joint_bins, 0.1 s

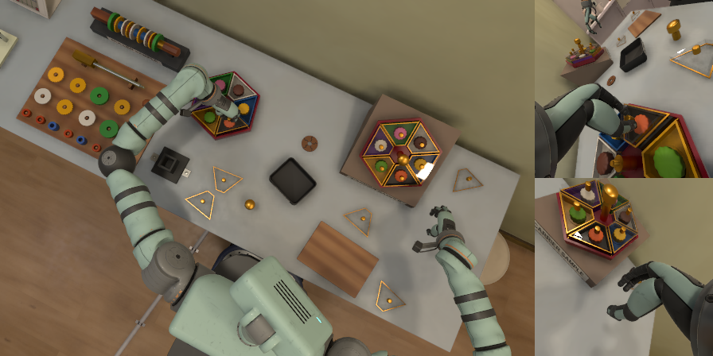R joints 96 99 -85 119 88 -56 62, 531 -333 126, 0 0 -100, 100 10 0, 37, tips 13 15 104, 20 63 105, 5 64 105. L joints 60 73 -38 82 144 -94 -37, 546 323 74, -3 -1 -100, -14 99 -1, 3, tips 13 -27 104, 13 -48 106, 6 -37 55. Torso joints 150. Base. Camera 256 75 1279, 15 5 -99, 46 -89 2

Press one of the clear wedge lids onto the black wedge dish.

128 128 128 128 128 128 128 115 128 128 128 128 128 128 128 128 128 127 127 128 128 127 129 127 0 128 128 128 128 128 128 128 128 128 128 128 128 128
